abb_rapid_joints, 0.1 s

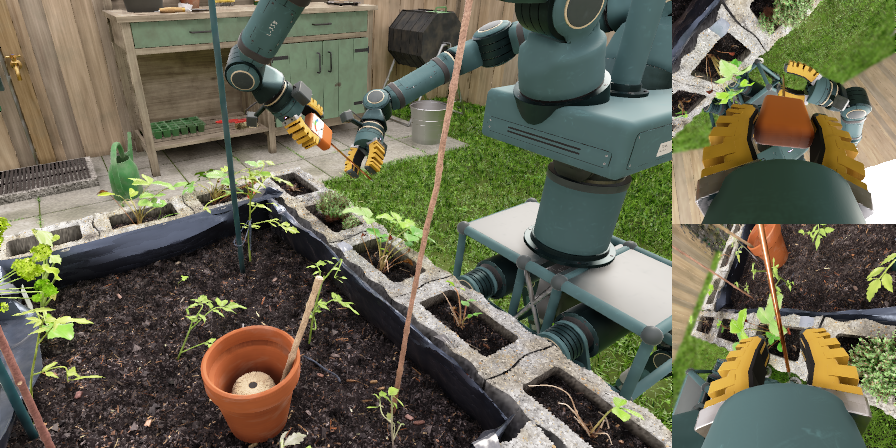R joints -9 112 51 57 -32 48 -63, 373 358 258, -55 61 -57, 83 37 -41, 37. L joints 74 48 30 87 -7 71 -2, 375 486 380, -3 -71 -70, 69 -52 50, 54. Torso joints 27. Camera -471 940 672, 75 -45 -48, -52 -86 0
T_ROB_R: MoveAbsJ [-9.1,111.9,50.9,57.4,-31.6,48.1,-63.1], vmax, fine, tool0;
T_ROB_R: g_MoveTo 36.5;
T_ROB_L: MoveAbsJ [74.4,47.7,30.0,86.9,-7.1,70.6,-2.0], vmax, fine, tool0;
T_ROB_L: g_MoveTo 53.9;
Set_torso [26.8];

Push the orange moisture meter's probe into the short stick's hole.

T_ROB_R: MoveAbsJ [-8.0,110.4,50.7,58.8,-31.5,48.6,-62.9], vmax, fine, tool0;
T_ROB_R: g_MoveTo 35.0;
T_ROB_L: g_MoveTo 44.1;
